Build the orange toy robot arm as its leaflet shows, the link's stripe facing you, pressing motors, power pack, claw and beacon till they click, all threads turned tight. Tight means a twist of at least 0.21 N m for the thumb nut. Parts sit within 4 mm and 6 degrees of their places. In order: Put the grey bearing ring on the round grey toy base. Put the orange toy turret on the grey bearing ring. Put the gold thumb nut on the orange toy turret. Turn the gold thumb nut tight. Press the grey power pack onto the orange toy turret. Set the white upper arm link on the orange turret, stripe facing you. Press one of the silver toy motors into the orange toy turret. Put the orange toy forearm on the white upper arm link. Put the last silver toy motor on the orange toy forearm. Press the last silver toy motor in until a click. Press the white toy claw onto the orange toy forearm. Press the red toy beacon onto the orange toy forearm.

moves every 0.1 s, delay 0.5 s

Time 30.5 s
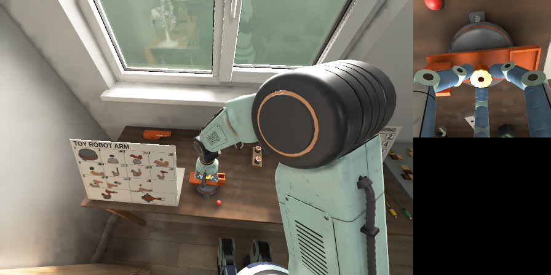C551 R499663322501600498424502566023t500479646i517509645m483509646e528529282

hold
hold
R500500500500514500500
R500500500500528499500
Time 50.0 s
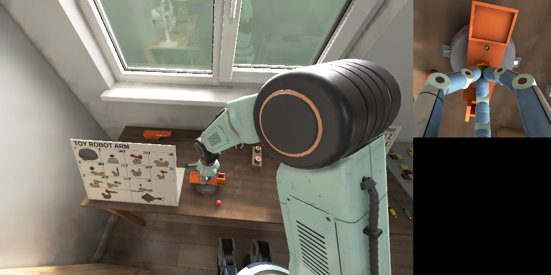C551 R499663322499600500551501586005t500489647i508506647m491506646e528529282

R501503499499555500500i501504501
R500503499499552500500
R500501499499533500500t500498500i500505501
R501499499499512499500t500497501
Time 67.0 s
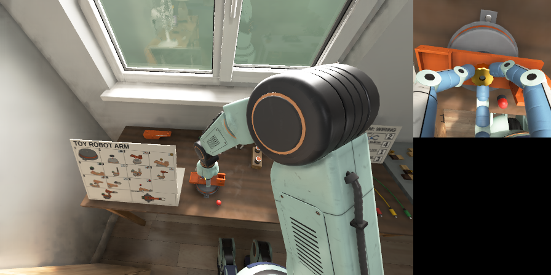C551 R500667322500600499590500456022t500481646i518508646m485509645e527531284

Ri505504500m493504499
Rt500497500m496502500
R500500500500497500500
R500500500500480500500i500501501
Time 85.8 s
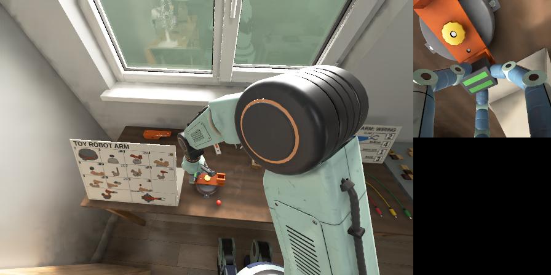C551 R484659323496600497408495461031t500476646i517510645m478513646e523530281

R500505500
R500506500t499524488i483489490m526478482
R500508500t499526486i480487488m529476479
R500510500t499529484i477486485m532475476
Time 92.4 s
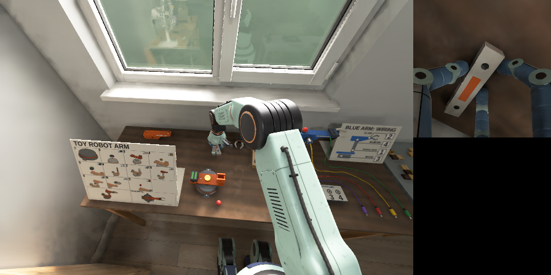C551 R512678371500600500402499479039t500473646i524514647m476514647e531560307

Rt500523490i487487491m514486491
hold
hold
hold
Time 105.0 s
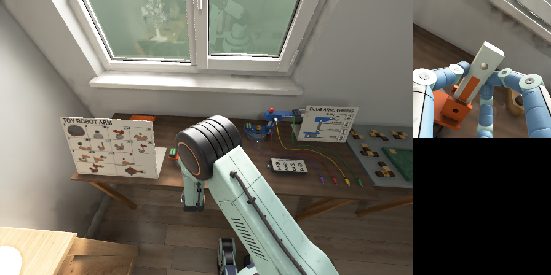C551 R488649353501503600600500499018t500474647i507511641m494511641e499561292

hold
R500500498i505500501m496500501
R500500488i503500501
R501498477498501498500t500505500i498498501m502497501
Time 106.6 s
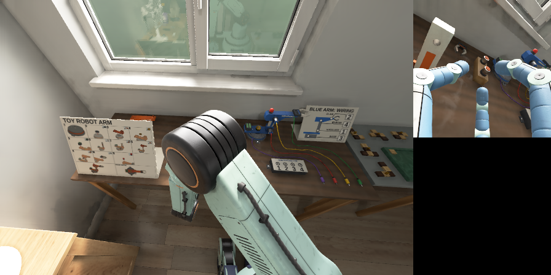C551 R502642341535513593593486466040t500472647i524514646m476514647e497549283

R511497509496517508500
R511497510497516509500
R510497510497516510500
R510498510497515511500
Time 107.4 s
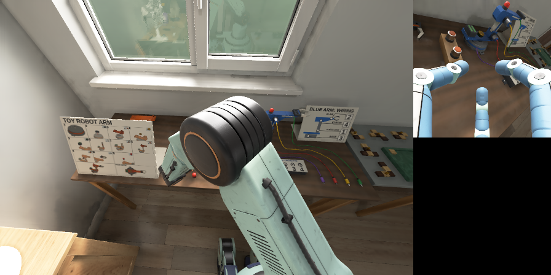C551 R515638347573532561566495425041t500472647i524514647m475514647e505543284

R508501512497513513500
R508502513497512513500
R508502513498512514500
R508502513499511515500
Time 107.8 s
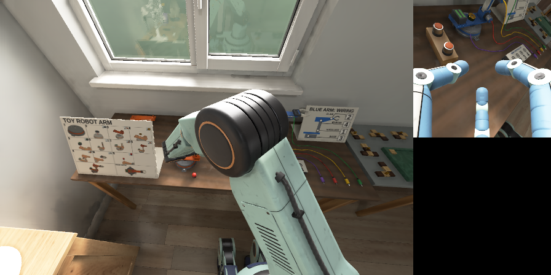C551 R519638351578547542547501412041t500472647i524514647m475514647e511541286

R508503514499511515500
R508503515498511515500
R508503515499511515500
R509503515500511515500
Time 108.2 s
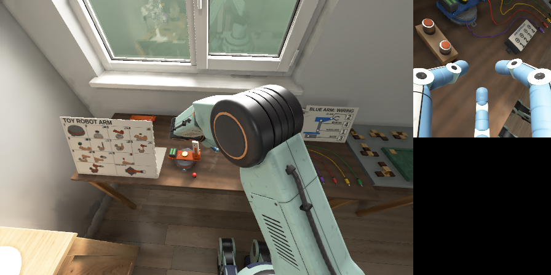C551 R522639356574563524528505404041t500472647i524514647m475514647e516541289

R509504515500510516500
R510504516500510516500
R510504517501510516500
R510505517502509516500
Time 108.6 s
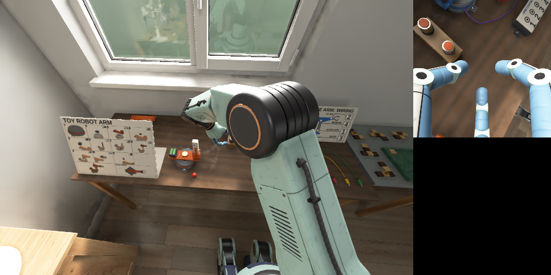C551 R525641361561579511509506401041t500472647i524514647m475514647e523542292

R511506518502509516500
R512508520502510516500
R512515520502510516500
R511521517502509515500
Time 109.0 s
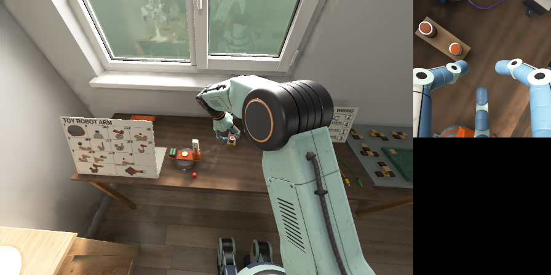C551 R529643368541591502491506401041t500472647i524514647m475514647e530543296

R508522512501507511500
R504520505500504508500
R501512501
hold
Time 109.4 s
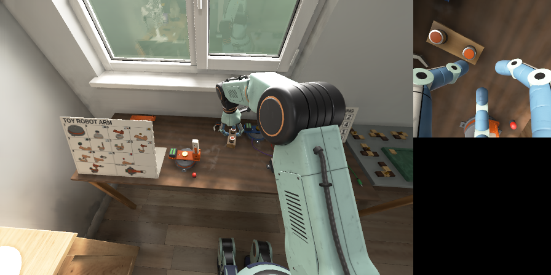C551 R533646376518598500474505403041t500472647i524514647m475514647e538546300

R499500500
hold
R500500500
hold
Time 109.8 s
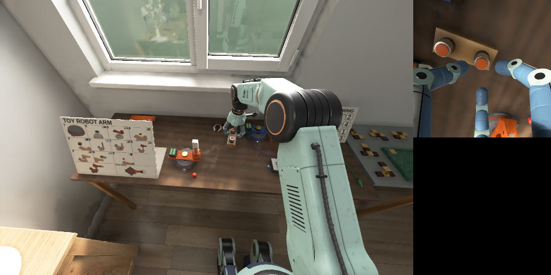C551 R535654381502600500464501407041t500472647i524514647m475514647e543552305

R500504500
R499512499
R498518499499501500500
R498520499
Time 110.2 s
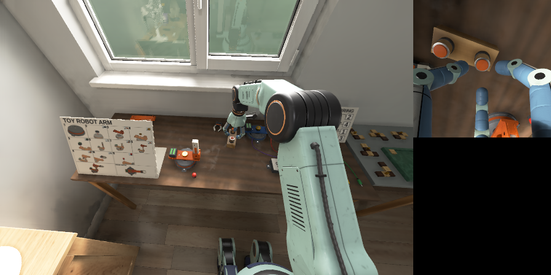C551 R535656382500600500464500407041t500472647i524514647m475514647e544552305

R499519500
R500517500
R500512500
R500506500
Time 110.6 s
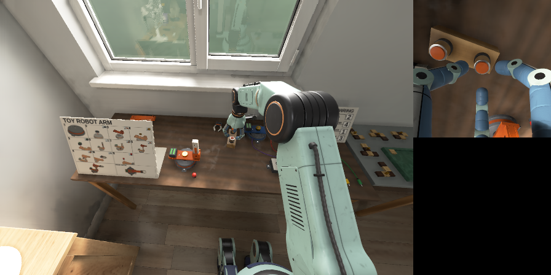C551 R535659381500600500463500407041t500472647i524514647m475514647e544553306

hold
hold
Rt500512500i490494500m511494500
hold
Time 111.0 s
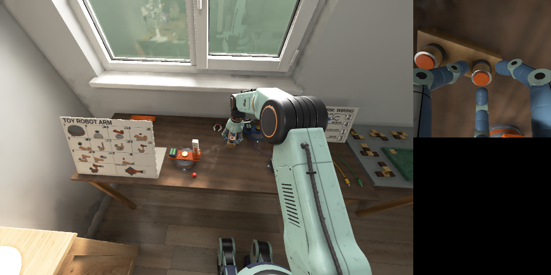C551 R535667381500600499463499407041t500472647i524514647m475514647e543558308

Rt500512500i489494500m511494500
Rt500504498i495497497m505497497
Rt500513493i483490490m517490489
Rt500522486i472484479m528483478
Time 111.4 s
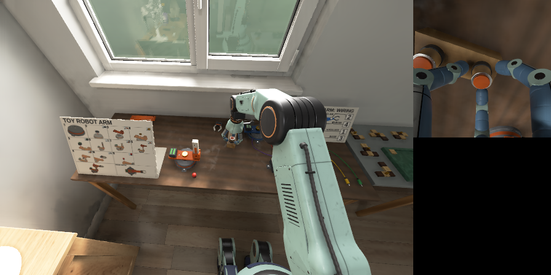C551 R535668381500600499463499407040t500472647i524514647m476514647e543559308

Rt500526484i469482476m532481475
Rm531482476
hold
hold
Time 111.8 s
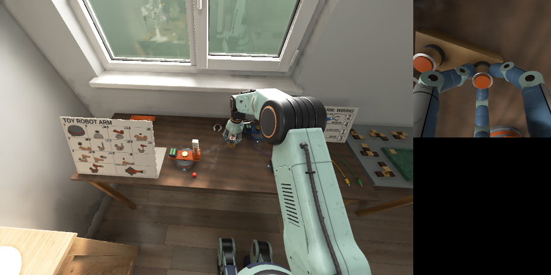C551 R535668381500600499463499407023t500481647i517510647m483510647e543559308

R500488500m530481477
R500476499500500499500
R498465496500501496500
R495462490500503492500
R489471481499504488500
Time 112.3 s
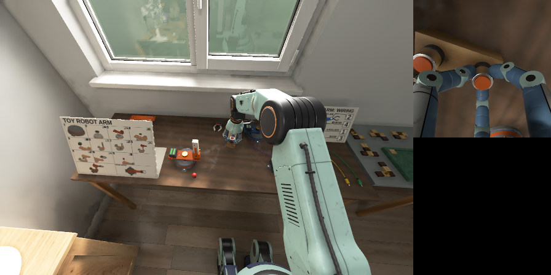C551 R535668381500600499463499407020t500483646i516509646m485510646e543559308

R485482473497504484500
R484490471497503482500
R485495473499503482500
R486498475501503482500
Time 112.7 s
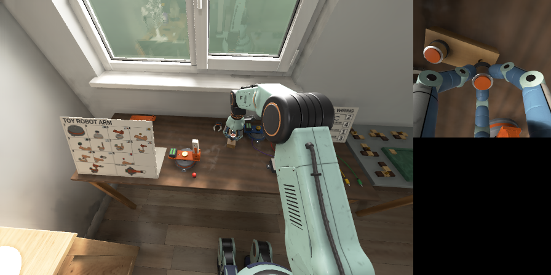C551 R535659380503600499462500407020t500483646i516509646m484510646e542553305

R486498477502502482500
R488498479503501482500
R489499480505500482500
R489499481507498483500
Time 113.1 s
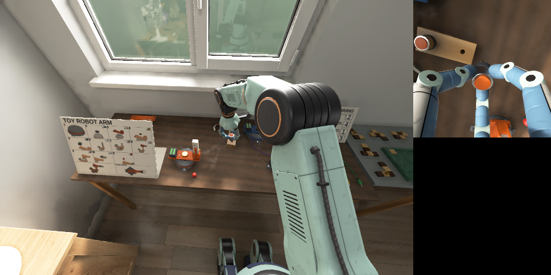C551 R530649370524597496458507409020t500483646i516509646m484510646e535545299

R490499481507497484500
R490499481508497484500
R490500482509496485500
R490501483510494486500
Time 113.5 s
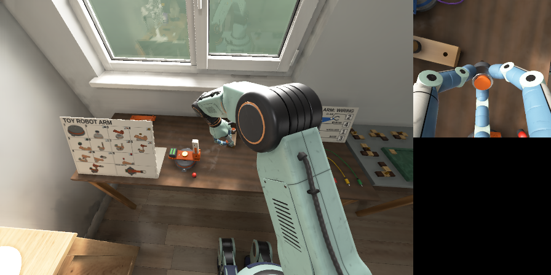C551 R525648360549587498459521411020t500483646i516509646m484510646e525544296

R490502484510493486500
R490502485511492487500
R489503485511491489500
R489503486511491490500
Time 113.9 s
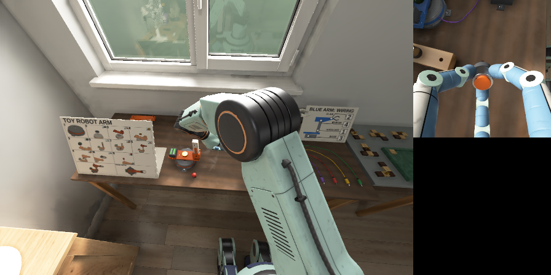C551 R521647352569572510470541414020t500483646i516509646m484510646e516545292

R490504486511490491500
R489505487511488492500
R489505488511487493500
R489505488511487495500
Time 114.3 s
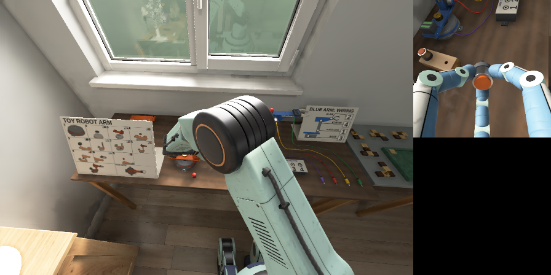C551 R517647345580553528490558419020t500483646i516509646m484510646e507547289

R488506488511486496500
R488507489510486497500
R488508490510485499500
R488508491509485501500
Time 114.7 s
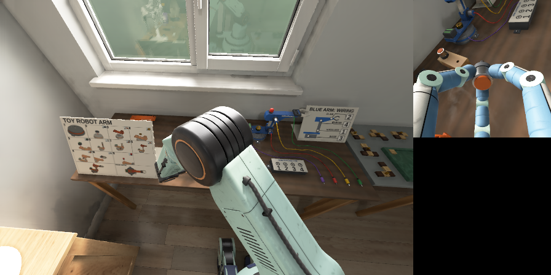C551 R512648339580535549511571431020t500483646i516509646m484510646e499551286

R488509491509485502500
R487509492509485503500
R486510493508485505500
R486511493507485507500
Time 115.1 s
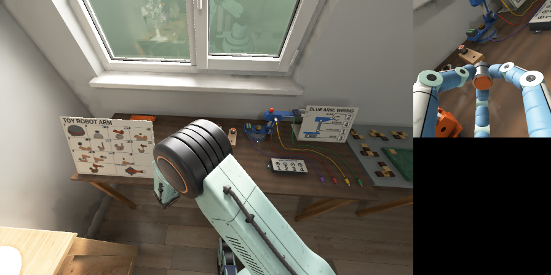C551 R507650335569521569529580447020t500483646i516509646m484510646e492555283

R485510493506485508500
R484511493505485509500
R484512493504486510500i470481477m529480477
R483512494504487512500
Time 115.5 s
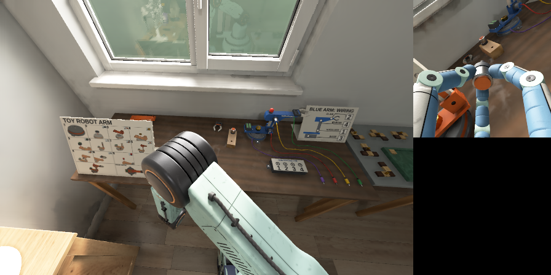C551 R501654332550511586536587467020t500483646i516509646m484510646e486561281

R482512498504488513500
R485511507504492513500
R490509515505495514500
R495505515504497510500
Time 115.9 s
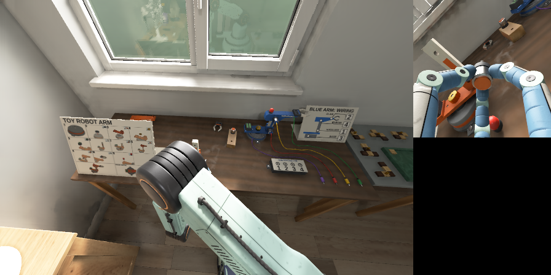C551 R493658329529507596531594483020t500483646i516509646m484510646e482567280

R499502511503499506500
R501500506502500503500
hold
R500500500
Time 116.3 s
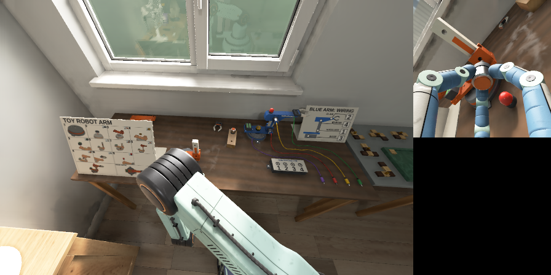C551 R485664329511505599514599493020t500483646i516509646m484509646e480575281

hold
R500500501
R501500506499499500500
R501501511499499499500
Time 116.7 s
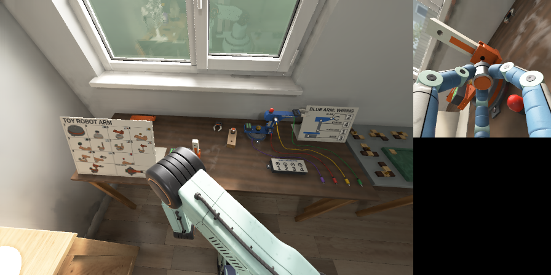C551 R484665334509501600503600499020t500483646i516509646m484509646e482578285

R501501510
R501501506
R501500505
R500500505
R500500505
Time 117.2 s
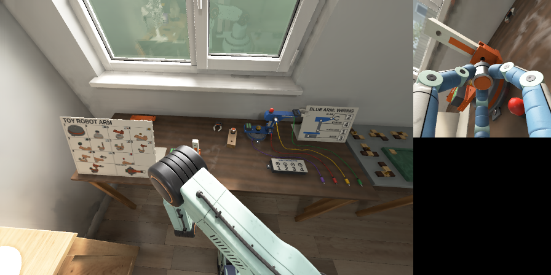C551 R485665336508502600503600498020t500483646i516509646m484509646e483578286

R500500504
R500500502
hold
hold
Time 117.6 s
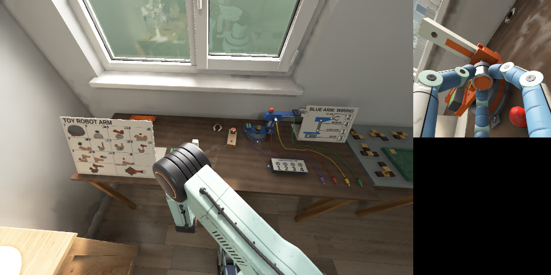C551 R485665339508502600504600498020t500483646i516509646m484509646e484578288

hold
R501500505
R501500509
R501500511i471480476
R500500509
R500500507
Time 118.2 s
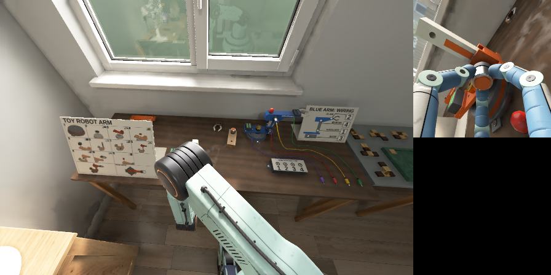C551 R485665340508502600504600498020t500483646i516509646m484509646e485578289

R501500506
R501500506t500520489i477484483m524484483
R501500508m524484484
R501500507t500523487i474482481m527482481
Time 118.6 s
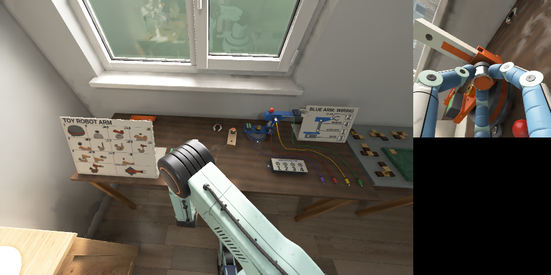C551 R485665343508502600504600498020t500483646i516509646m484509646e487578290

R500500504t500525485i470481477m529481478
R500500501
R499500497
R499500496
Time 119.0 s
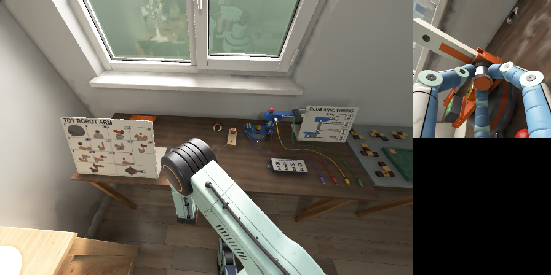C551 R485666346508502600504600498020t500482646i516509645m484509646e488578292

R500500495
hold
hold
R500500497t500520490i477485484m523485485
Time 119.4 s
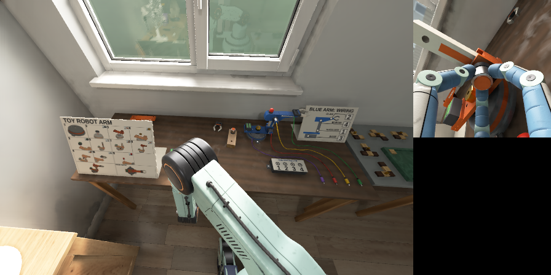C551 R485666346508502600504600498020t500482646i516509645m484509645e488578292

R500500499t500507497i491494496m508494496
Rt500499500i501500500m499500500
Rt500497500i503501500m498501500
Rt500496500i504502500m496502500
Rt500493500i505504500m494503500
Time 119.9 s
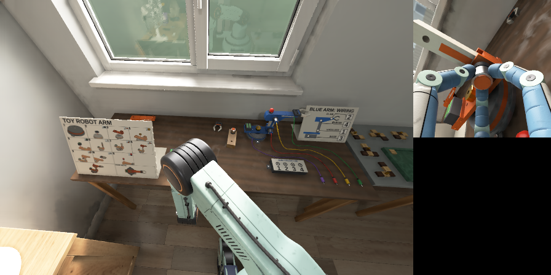C551 R485665345508502600504600498020t500482646i516509646m484509646e488578291

Rt500495500m495503500
Ri503502500
R500500498
R499500488
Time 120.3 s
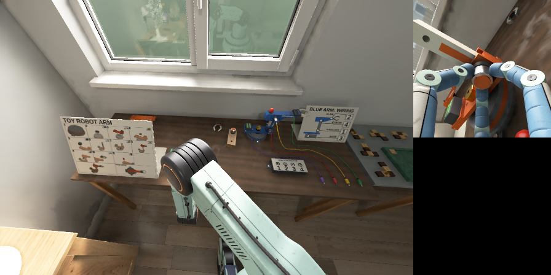C551 R485666346508502600504600498024t500480646i518510647m483510646e488578291

R498498477t500493500i506503500m494503500
R497488469499502501500t500486500i511507500m489507500
R497477468498506502500
R498470480501510505500
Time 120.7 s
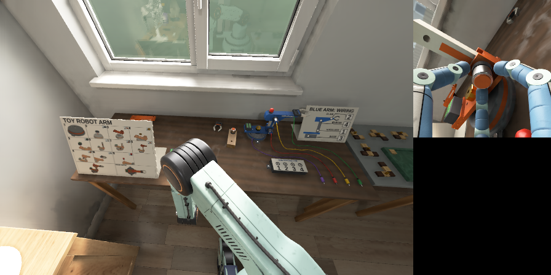C551 R485665345508502600504600498036t500474646i522513646m477513646e488578291

R500469496504513509500
R502472504504515511500
R504476505504515511500
R506480505504514510500
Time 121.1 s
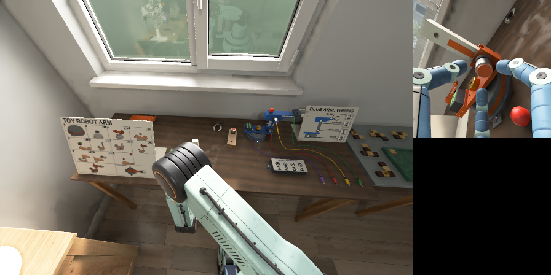C551 R485665338508502600504600497044t500470646i526515646m474515646e484575286

R507483506504515510500
R507485507504515511500
R507486507503514511500
R507486506503514511500
